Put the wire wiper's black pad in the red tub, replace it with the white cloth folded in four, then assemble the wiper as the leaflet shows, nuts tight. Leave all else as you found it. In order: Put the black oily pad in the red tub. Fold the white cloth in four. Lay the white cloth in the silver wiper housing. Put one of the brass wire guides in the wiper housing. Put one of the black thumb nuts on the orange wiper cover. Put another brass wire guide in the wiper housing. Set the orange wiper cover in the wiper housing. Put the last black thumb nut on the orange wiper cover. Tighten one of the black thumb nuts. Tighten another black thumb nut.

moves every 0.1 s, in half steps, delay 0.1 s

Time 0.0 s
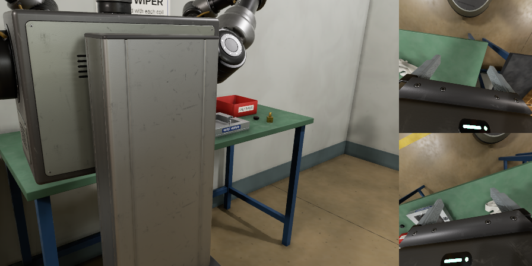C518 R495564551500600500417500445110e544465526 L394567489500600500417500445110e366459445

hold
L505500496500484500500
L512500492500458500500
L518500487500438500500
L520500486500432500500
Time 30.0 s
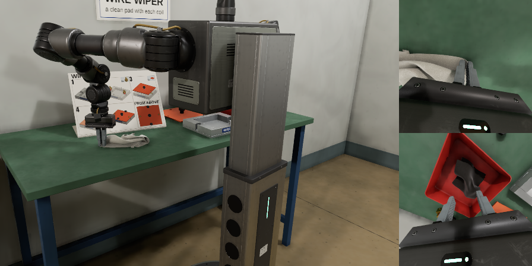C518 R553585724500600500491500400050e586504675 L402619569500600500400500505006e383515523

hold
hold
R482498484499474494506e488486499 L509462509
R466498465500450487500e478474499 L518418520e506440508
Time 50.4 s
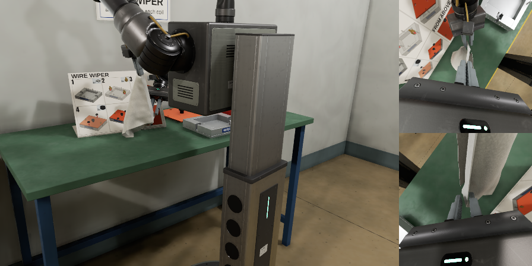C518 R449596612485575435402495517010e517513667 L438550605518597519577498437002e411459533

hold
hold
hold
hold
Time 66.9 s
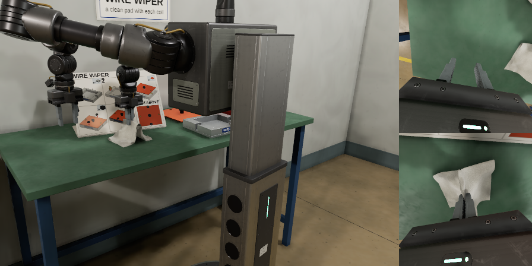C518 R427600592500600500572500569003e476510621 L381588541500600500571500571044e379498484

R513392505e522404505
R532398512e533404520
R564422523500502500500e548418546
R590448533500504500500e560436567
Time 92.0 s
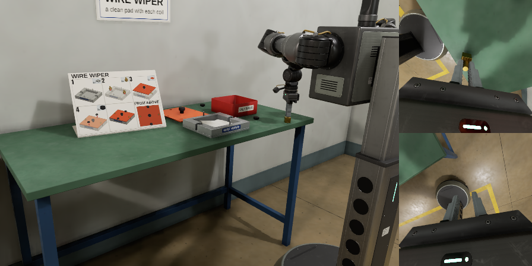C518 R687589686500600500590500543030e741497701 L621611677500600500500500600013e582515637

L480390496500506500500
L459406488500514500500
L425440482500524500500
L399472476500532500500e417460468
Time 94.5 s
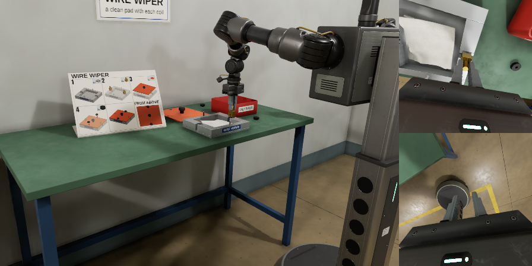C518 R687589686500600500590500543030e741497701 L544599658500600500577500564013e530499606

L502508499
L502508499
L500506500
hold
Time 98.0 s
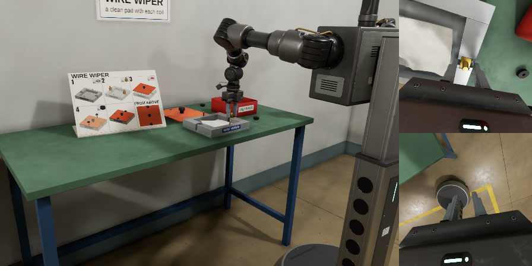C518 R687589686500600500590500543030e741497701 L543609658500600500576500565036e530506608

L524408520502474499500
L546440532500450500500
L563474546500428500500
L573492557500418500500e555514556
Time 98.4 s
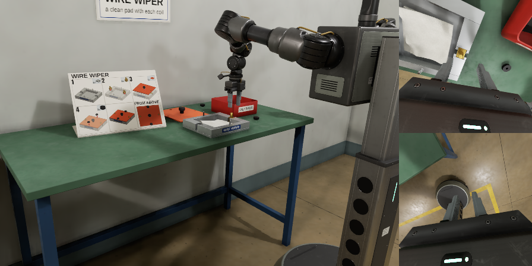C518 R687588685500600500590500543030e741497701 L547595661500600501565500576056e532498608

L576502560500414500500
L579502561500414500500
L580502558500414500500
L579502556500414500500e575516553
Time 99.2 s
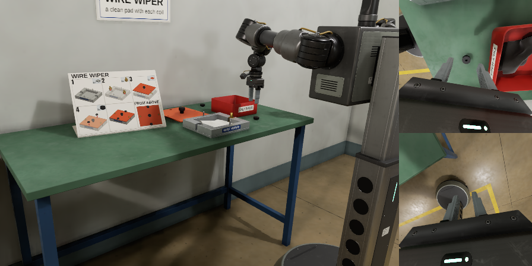C518 R687589686500600500590500543030e741497701 L576594683500600500461500592056e557505628

L514536511
L504538505502496499500
L501524502
hold
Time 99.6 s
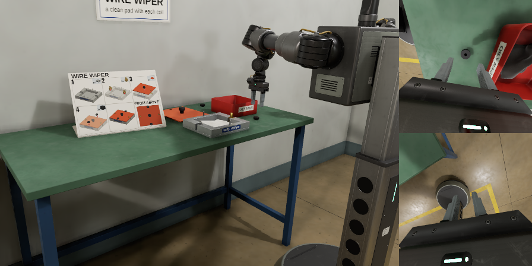C518 R687589686500600500590500543030e741497701 L580601686500600500447500585056e563512631

L500500500
hold
hold
L499520498500514500500
L499540498500530500500
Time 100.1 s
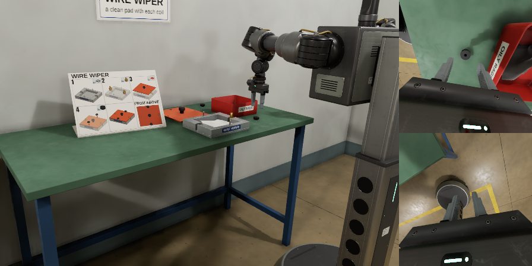C518 R687589686500600500590500543030e741497701 L580602686500600500447500585056e562513631

L501556497500538500500
L500556500500536500500
L500558500500524500500
L499556498
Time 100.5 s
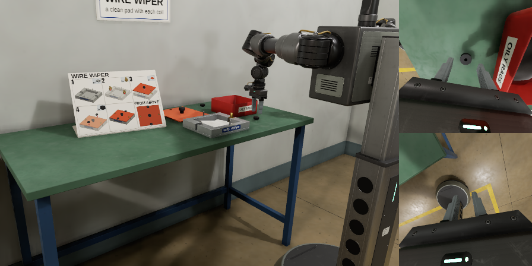C518 R687589686500600500590500543030e741497701 L580611686500600500465500594056e564517632

L502540499
hold
hold
hold
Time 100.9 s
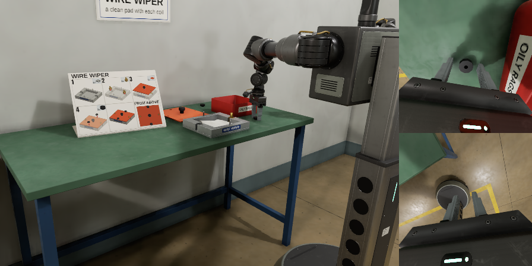C518 R687589686500600500590500543030e741497701 L580619686500600500470500595056e566523632

L499500498501500502460
L500500500500500500460
L500500500500500500460
hold
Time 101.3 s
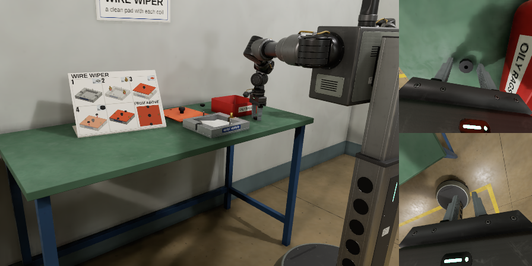C518 R687589686500600500590500543030e741497701 L580619686500600500470500595056e565523632

hold
L499500498500500500460
L499500498500500500461
hold
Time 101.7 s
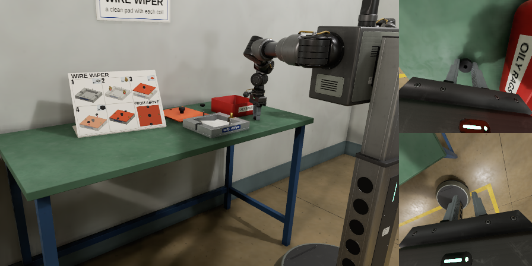C518 R687589686500600500590500543030e741497701 L580619686500600500470500595027e565523632

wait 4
L498500501
hold
hold
hold
L500456500
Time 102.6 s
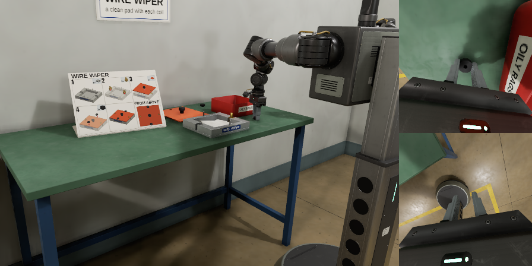C518 R687589686500600500590500543030e741497701 L580619686500600500470500595027e565523632

L500412500e485430496
L497378499
L502378490
L513394470
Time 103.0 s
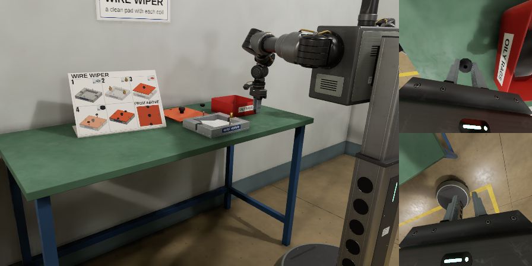C518 R687589686500600500590500543030e741497701 L580606686500600500470500595027e563513631

L525414453e465430472
L521450459e477452480
L510478478
hold
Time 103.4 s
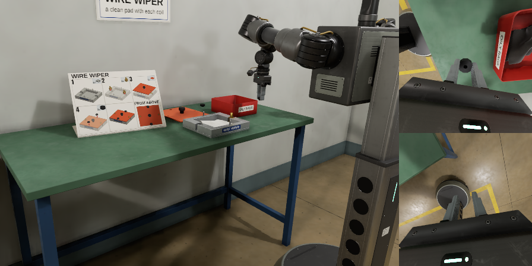C518 R687589685500600500590500543030e741497701 L583589680500600501470499595027e558500627

hold
hold
hold
B501500501
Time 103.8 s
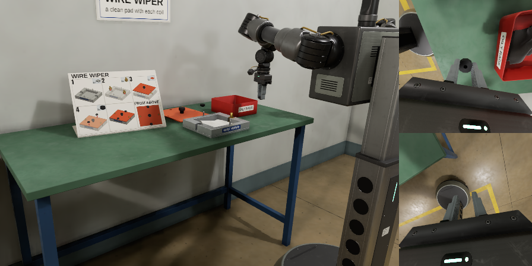C518 R687589686500600500590500543030e741497701 L584589679500600500470500595027e558499627

B506500509
B516500524
B527501541
R489502505 L491506504 B537502556
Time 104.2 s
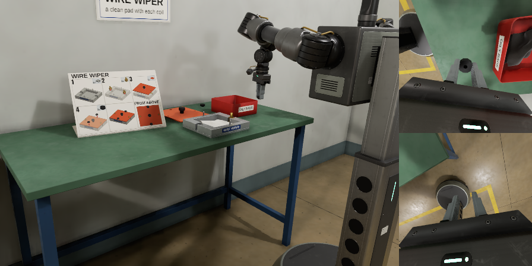C518 R683588688499600500589500546030e736497705 L580588678499600500467500594027e555499626

L488506503 B544503565
B548503569
B549503570
R501498497 B545503566
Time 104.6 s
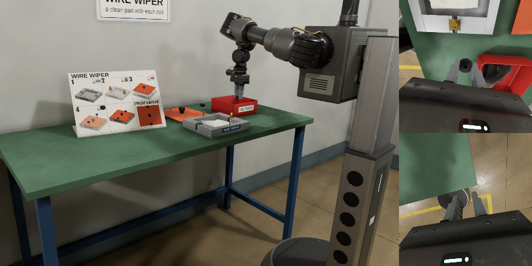C518 R649589704500600500579500561030e699497729 L549589676500600500451500587027e534499619

L503498497 B539502558
B530501543
R505498497 L504498498 B519501527
B508500514
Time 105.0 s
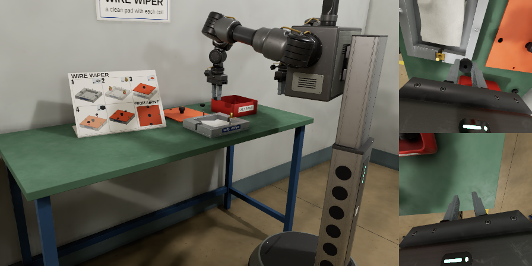C518 R615589712500600500568500573030e661497746 L521589668501600500437500578027e517499610

L511494499 B503500513
R510498498 B504500524
R500500500 B508501541
B511501555
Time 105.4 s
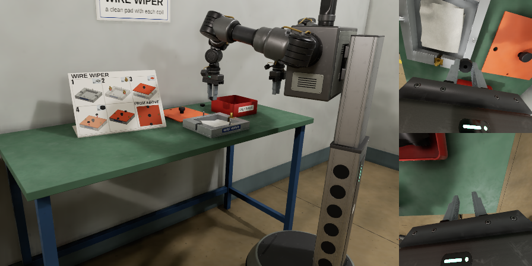C518 R609588712499600500564500577030e651497748 L518588664499600500433500575027e514499606

R486500498 L488506497 B513501565
B515501572
L502496495 B515501574
B515501573
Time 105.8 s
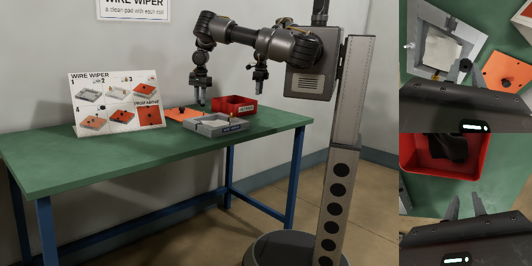C518 R581589708500600500550500587030e618497751 L500589644500600500421500561027e509499586

L502498499 B514501568
B513501559
B510501547
R503500503 B507501534
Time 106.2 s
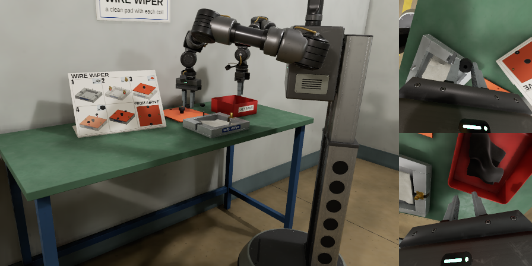C518 R555588698500600500532500595030e582497747 L488589619500600500411500545027e507499564

B503501516
L506496504
R506500504 L503498507
hold
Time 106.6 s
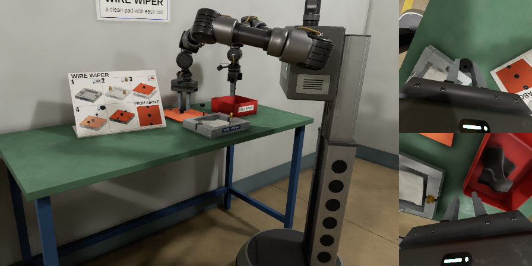C518 R547588693500600500526500597030e571497744 L485589610500600500408500539027e507499557

hold
hold
hold
hold
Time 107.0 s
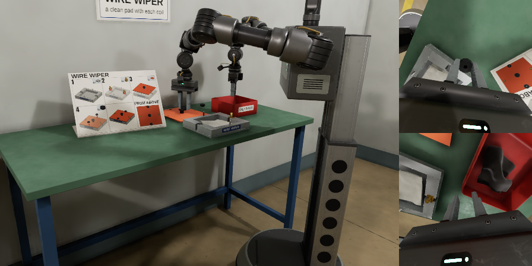C518 R548589694500600500526500597030e572497745 L485589611500600500408500539027e508499558

hold
hold
hold
R487500543500526500514
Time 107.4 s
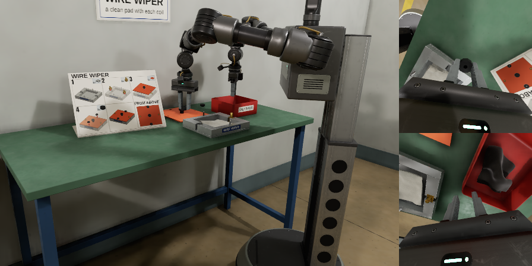C518 R548589694500600500526500597030e572497745 L485589611500600500408500539027e508499558

R477502588500550500500
R470504620500568500500
R469506624500570500500
R467506623500570500500e554516521
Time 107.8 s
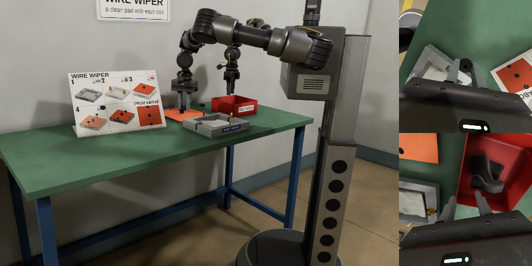C518 R544589707500600500550500587044e581501750 L485589611500600500408500539027e508499558

R466504622502570499500
R465502620503570501500
R468502621503570501500
R467504623501570502500
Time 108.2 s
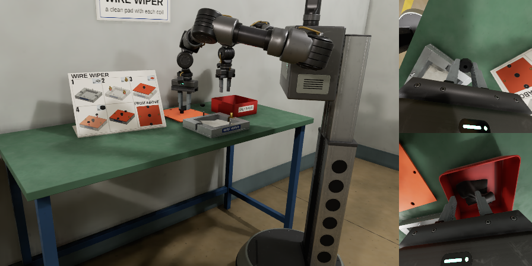C518 R538590730500600500583500556044e590504754 L485589611500600500408500539027e508499558

R467506623500570500500
R466506622502570499500
R467508614503568501500e469500490
R473518590503554501500
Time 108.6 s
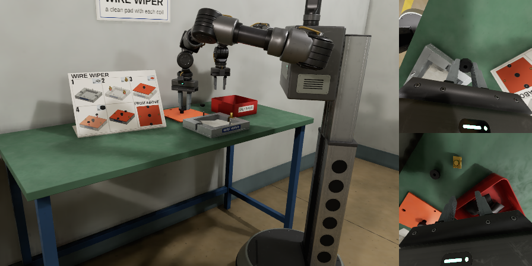C518 R532591753500600499599500514044e589506754 L485589611500600500408500539027e508499558

R483530559503536501500
R492538530
R497538512
R497526503
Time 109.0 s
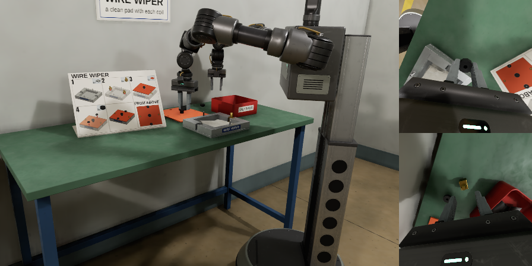C518 R528596766500600500599500487044e584508752 L485589611500600500408500539027e508499558

hold
hold
hold
hold
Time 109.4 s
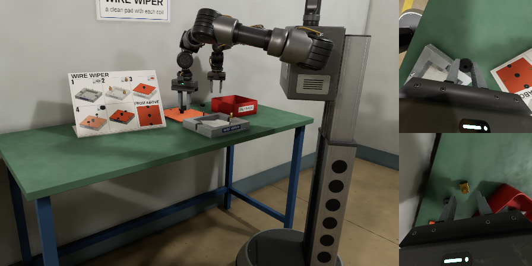C518 R528599766500600500599500487044e583509752 L485589611500600500408500539027e508499558

hold
R498528501
R496554502
R496566502
R496554502
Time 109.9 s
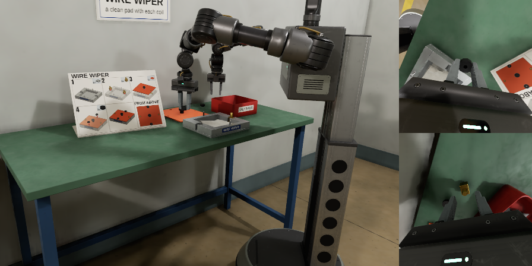C518 R527604766500600500599500487044e582511752 L485589611500600500408500539027e508499558

R500532500
hold
hold
hold
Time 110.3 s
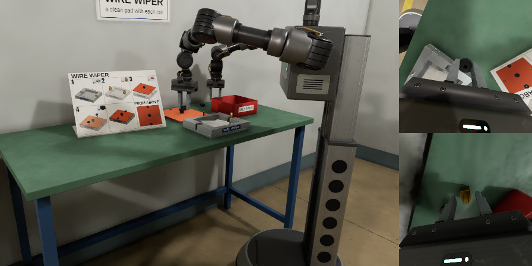C518 R527611767500600500599500487044e580515751 L485589611500600500408500539027e508499558

hold
hold
hold
R499498498
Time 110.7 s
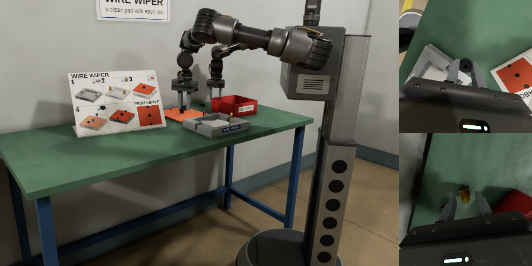C518 R527611767500600500599500487044e580515751 L485589611500600500408500539027e508499558

hold
hold
hold
R500500500500500500460
R500500500500500500460
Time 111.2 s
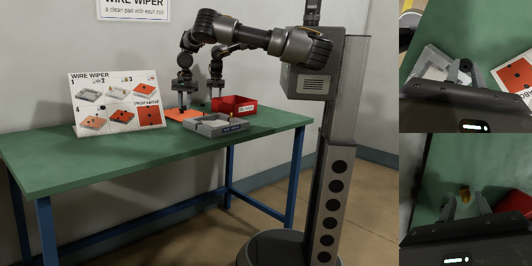C518 R527611767500600500599500487044e580515751 L485589611500600500408500539027e508499558

R500500500500500500460
R502500499500500500467
hold
hold
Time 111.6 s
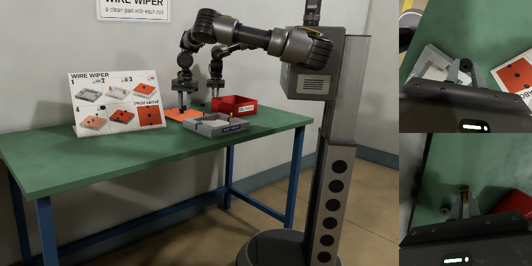C518 R527611767500600500599500487013e580515751 L485589611500600500408500539027e508499558

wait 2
R500454500 L483500464
R500410496 L466500426
R494386472500496500500 L453498398
R491402442500492500500 L455498393
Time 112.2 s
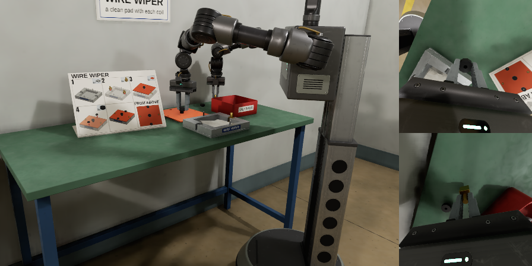C518 R527604767500600500599500487013e582512752 L482589606500600500408500539027e507499552

R483436411500486500500 L454500396
R481470392500484500500e488476492 L453500398
R478494382499480498500e472480487 L454500405
R479500378500480500500e463482482 L452500401
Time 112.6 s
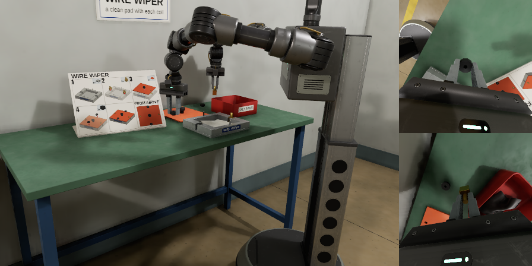C518 R524591752500600500600500494013e583506751 L473589586500600500408500539027e505499537

R479498373500480500500 L454500400
R479496373498480501500 L457498403e505494449
R478498371497480499500 L472498436
R480500375497480499500 L489500472
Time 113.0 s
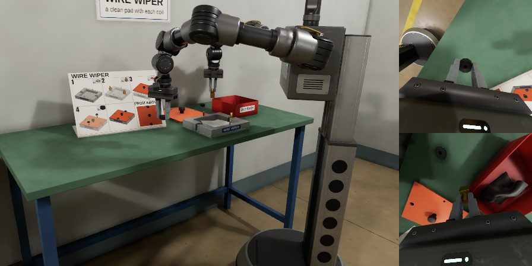C518 R520591729500600501600500508013e575503747 L465589567500600500408500539027e505498526

R479500378500480500500
R479500379500480500500e428488450
R479498378500480500500e425486442
R479496373498480501500e423490434
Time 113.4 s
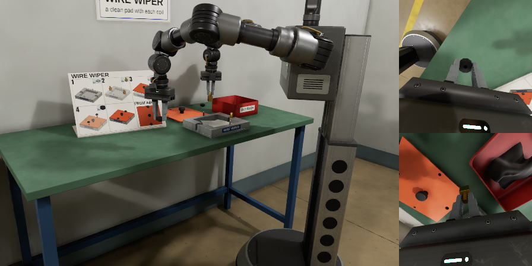C518 R516591706500600501598500520013e562502739 L463589564500600500408500539027e506498524

R479496373498480501500e426492431
R480500377500480500500e428492425
R479500378500480500500e428492416
R479498378500480500500
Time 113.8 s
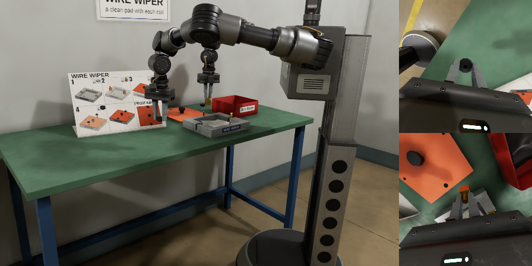C518 R512591682500600500594500533013e547500726 L463589564500600500408500539027e506498524

R479496378500480500500e436486404
R480498377500480500500e441476393
R480498377498480501500e449482394
R479498378498480501500e454492391
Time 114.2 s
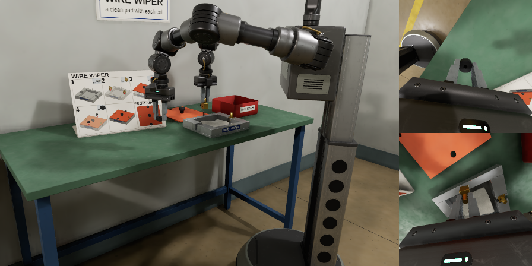C518 R508591659500600501589500545013e535497708 L463589564500600500408500539027e506498524

R479496378498480501500e459502393 L500498500
R480500381500482500500e465506391
R483512396500484500500e472512403
R486526418500486500500e479522422
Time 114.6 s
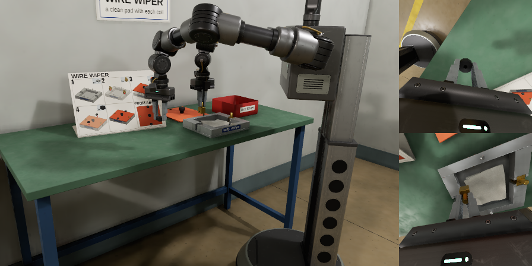C518 R504591636500600500583500557013e527497687 L463589564500600500408500539027e506498524

R492538455e486526451
R498542481
R500530500
R501514502
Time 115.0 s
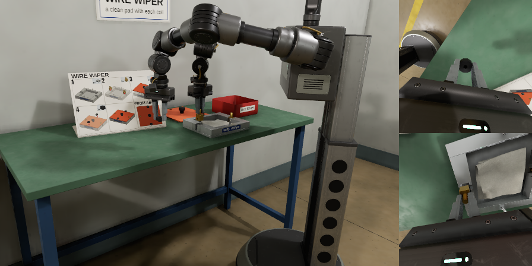C518 R502597625500600501579499561013e523501675 L463589564500600500408500539027e506498524

hold
hold
hold
hold
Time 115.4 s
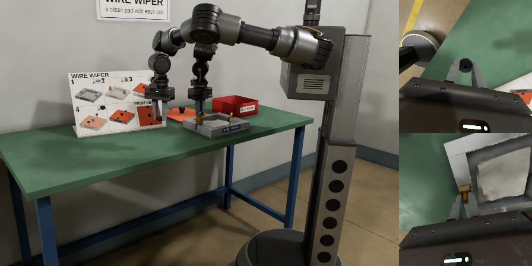C518 R502599625500600500579500561013e523503675 L463589564500600500408500539027e506498524

R501502502
R503506501500498500500
R502510499
R502510499
